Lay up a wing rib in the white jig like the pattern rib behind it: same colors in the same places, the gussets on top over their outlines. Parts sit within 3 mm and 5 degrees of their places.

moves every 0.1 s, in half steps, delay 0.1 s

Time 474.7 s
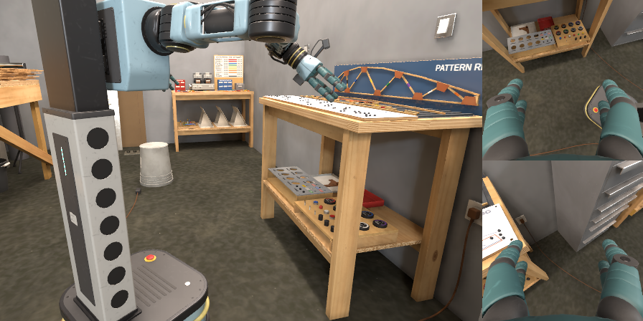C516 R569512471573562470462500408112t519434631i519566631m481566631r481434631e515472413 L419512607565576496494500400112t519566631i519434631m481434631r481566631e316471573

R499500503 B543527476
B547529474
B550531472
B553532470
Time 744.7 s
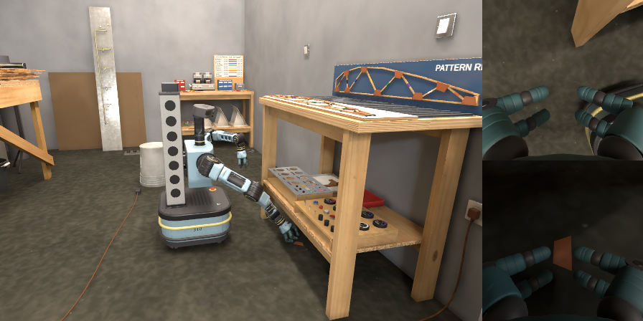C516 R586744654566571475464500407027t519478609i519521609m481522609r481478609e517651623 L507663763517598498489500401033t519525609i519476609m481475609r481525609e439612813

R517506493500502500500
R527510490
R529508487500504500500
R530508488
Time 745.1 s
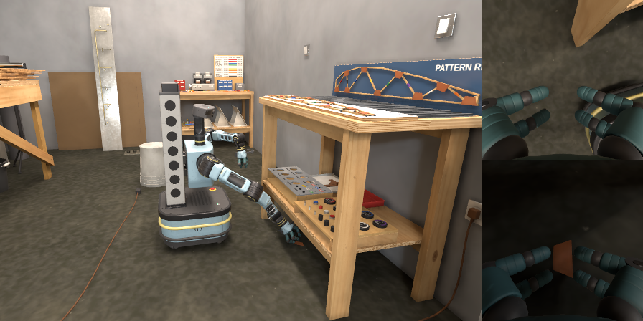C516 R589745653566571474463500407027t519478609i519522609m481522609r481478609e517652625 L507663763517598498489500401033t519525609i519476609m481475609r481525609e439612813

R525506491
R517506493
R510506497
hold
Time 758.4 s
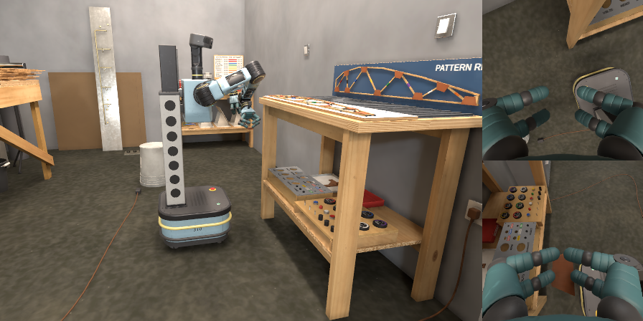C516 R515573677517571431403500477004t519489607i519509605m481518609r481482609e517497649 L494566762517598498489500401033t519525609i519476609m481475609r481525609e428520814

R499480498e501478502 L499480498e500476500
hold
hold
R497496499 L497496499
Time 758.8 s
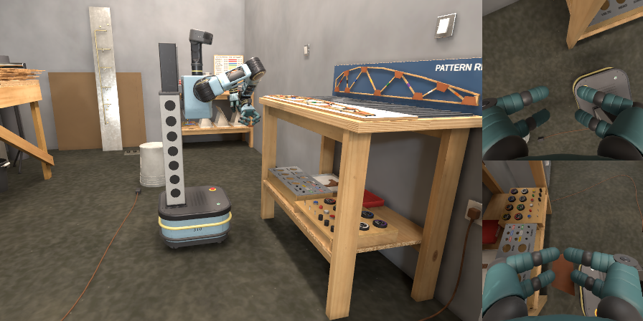C516 R515570677517571431403500477004t519489607i519509605m481518609r481482609e517493649 L494563762517598498489500401033t519525609i519476609m481475609r481525609e428515814

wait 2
R499498498
hold
R499496498 L499496498
R499490498e500492500 L499488498e503490501
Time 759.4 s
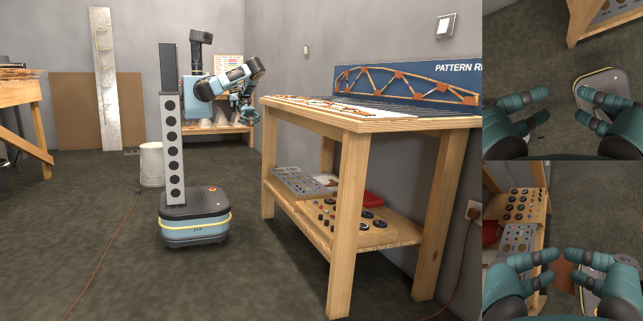C516 R515569677517571431403500477004t519489607i519509605m481518609r481482609e517493649 L494563762517598498489500401033t519525609i519476609m481475609r481525609e428515814

R499478498e500480500 L499476498e503478501
R499464498e500464500 L499462498e502462499
R499450498e500454500 L498450496e502452499
R499438498e499444498 L498438496e503446501
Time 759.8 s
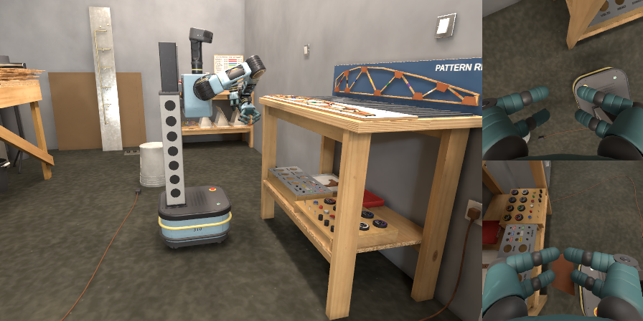C516 R515566677517571431403500477004t519489607i519509605m481518609r481482609e517490649 L494560762517598498489500401033t519525609i519476609m481475609r481525609e428513814

R499432498e498440496 L499432498e503444501
R499436498e499442498 L499436498e503444501
R499442498e500446500 L499440498e502444499
R499448498e501448502 L499446498e502446499
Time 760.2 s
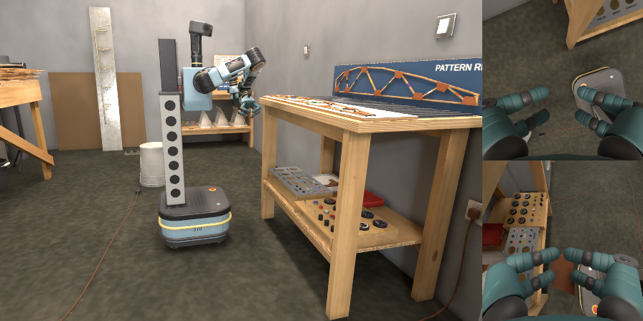C516 R515556677517571431403500477004t519489607i519509605m481518609r481482609e517480649 L494549762517598498489500401033t519525609i519476609m481475609r481525609e428503814

R499448498e501448502 L499446498e502446499
R499446498e500446500 L499446498e502446499
R499444498e500446500 L499444498e502446499
R498446496e500448500 L499446498e500446500
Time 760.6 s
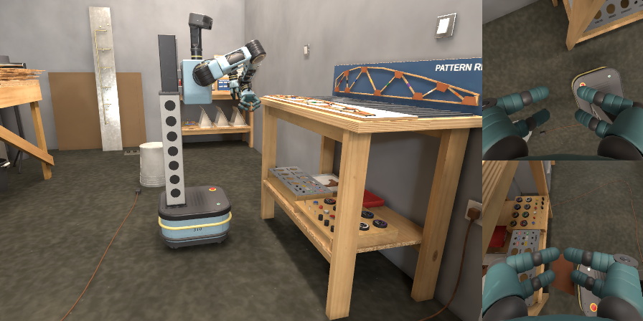C516 R515547677517571431403500477004t519489607i519509605m481518609r481482609e517471649 L494540762517598498489500401033t519525609i519476609m481475609r481525609e428494814

R498446496e500448500 L499446498e500448500
R499446498e500448500 L499446498e500448500
R499446498e500448500 L499446498e502448499
R499448498e501450502 L499448498e502448499
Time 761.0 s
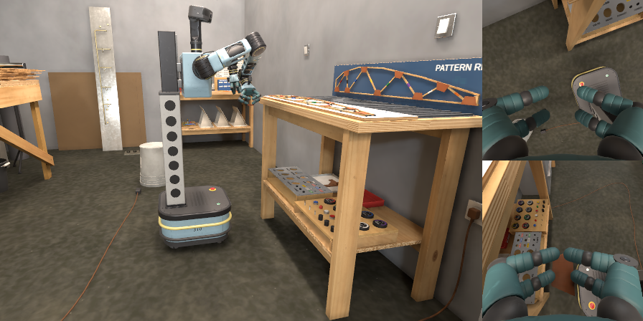C516 R515538677517571431403500477004t519489607i519509605m481518609r481482609e517462648 L494531762517598498489500401033t519525609i519476609m481475609r481525609e428486814

R499448498e500448500 L498446496e502446499
R499450498e500450500 L498448496e500448500
R499450498e500452500 L498450496e500452500
R498454496e501454502 L499452498e500454500
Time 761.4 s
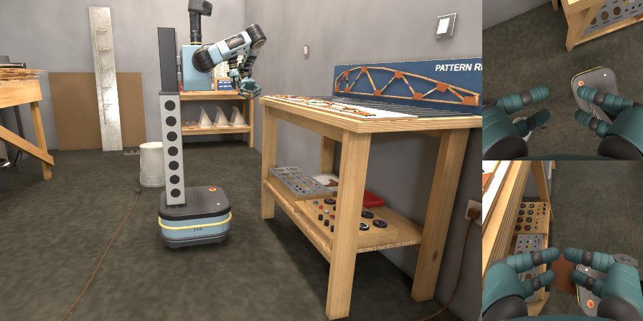C516 R515529677517571431403500477004t519489607i519509605m481518609r481482609e517454649 L494523762517598498489500401033t519525609i519476609m481475609r481525609e428477814

R498460496e502456504 L499458498e500454500
R498470496e503464505 L499470498e500460500
hold
hold
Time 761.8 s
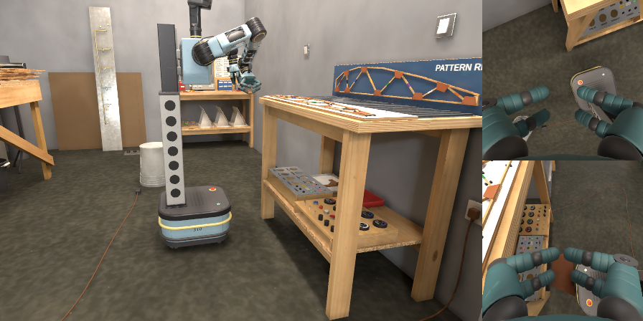C516 R515523677517571431403500477004t519489607i519509605m481518609r481482609e517446649 L494516762517598498489500401033t519525609i519476609m481475609r481525609e428469814

hold
hold
B501500500
B507503500
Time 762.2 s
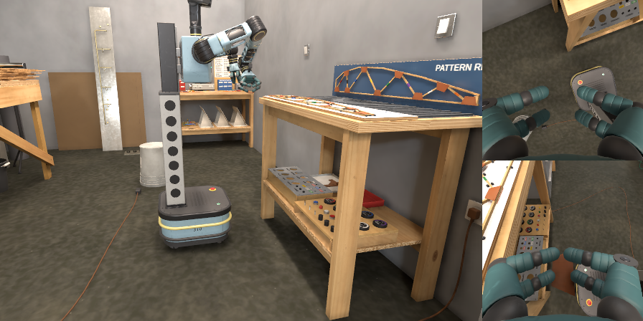C516 R515522677517571431403500477004t519489607i519509605m481518609r481482609e517445649 L494515762517598498489500401033t519525609i519476609m481475609r481525609e428468814

B517507500
B529511500
B539515500
B547518500
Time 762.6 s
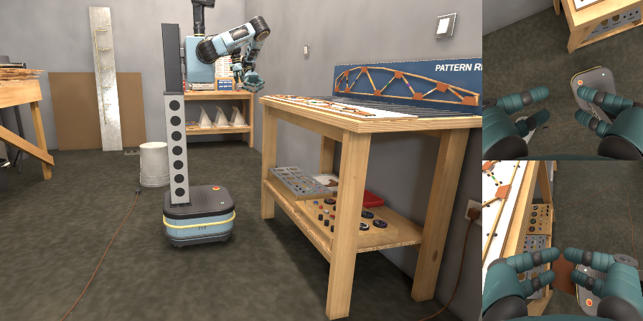C516 R522522682517571431403501477004t519489607i519509605m481518609r481482609e523445653 L501515767518598498489500401033t519525609i519476609m481475609r481525609e434468818

B551520500
B554520500
B553520500
B550519500
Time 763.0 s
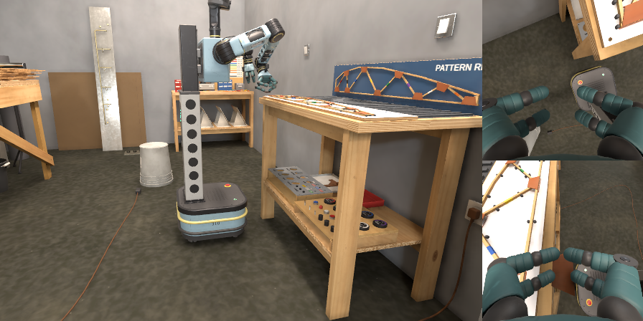C516 R542522696517571431403500477004t519489607i519509605m481518609r481482609e542445666 L522515781517598498489500401033t519525609i519476609m481475609r481525609e453468831

B545517500
B537514500
L495496496 B526511500
B515506500
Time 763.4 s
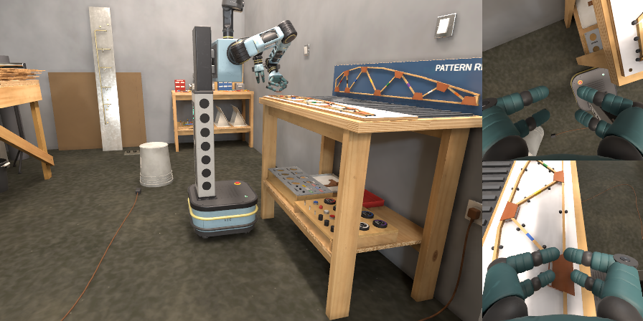C516 R558522707516571431403500477004t519489607i519509605m481518609r481482609e559445678 L538516792517599498489500401033t519525609i519476609m481475609r481525609e470468843

hold
hold
hold
hold
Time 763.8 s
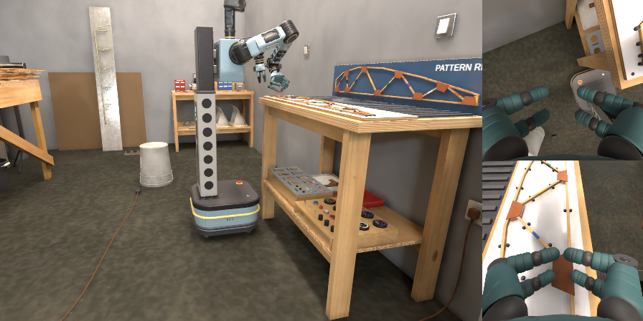C516 R560522708517571431403501477004t519489607i519509605m481518609r481482609e563445680 L539515793518598498489500401033t519525609i519476609m481475609r481525609e473468845

hold
hold
hold
hold
